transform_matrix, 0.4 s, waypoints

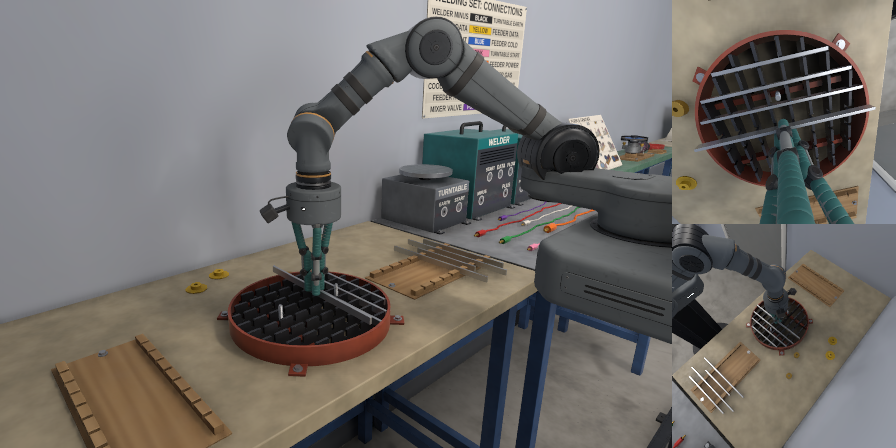R 503 315 67, 1 0 -100, -87 -50 -1, 11. Base. Camera -124 810 440, 72 -63 -30, -66 -75 -1
matrix: 0.501 -0.865 0.012 0.503 -0.865 -0.501 0.000 0.315 0.006 -0.011 -1.000 0.067; gripper: 0.011
base: 0.000 0.000 0.000

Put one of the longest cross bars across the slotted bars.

matrix: 0.500 -0.866 0.007 0.503 -0.866 -0.500 -0.008 0.314 0.011 -0.002 -1.000 0.059; gripper: 0.000
